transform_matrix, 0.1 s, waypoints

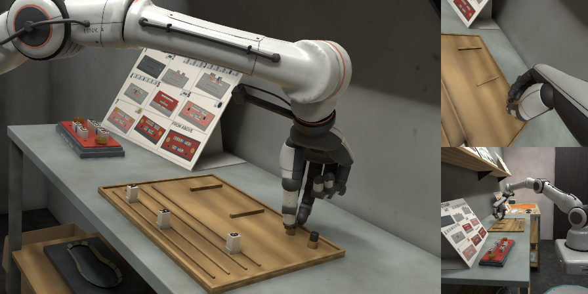R 635 -463 47, -7 -4 -100, 86 50 -8, 20, tips 21 46 177, 34 87 178, 9 87 178, -14 57 94, -30 56 85. Base. Camera 15 -1037 388, 58 76 -27, 81 -58 12
matrix: -0.499 0.864 -0.066 0.635 0.866 0.498 -0.042 -0.463 -0.004 -0.078 -0.997 0.047; gripper: 0.020; thumb: 0.021 0.046 0.177; index: 0.034 0.087 0.178; middle: 0.009 0.087 0.178; ring: -0.014 0.057 0.094; little: -0.030 0.056 0.085
base: 0.000 0.000 0.000

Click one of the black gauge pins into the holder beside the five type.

matrix: -0.499 0.865 -0.053 0.635 0.866 0.497 -0.043 -0.463 -0.010 -0.068 -0.998 0.042; ring: -0.014 0.058 0.094; little: -0.029 0.055 0.085
base: 0.000 0.001 0.000
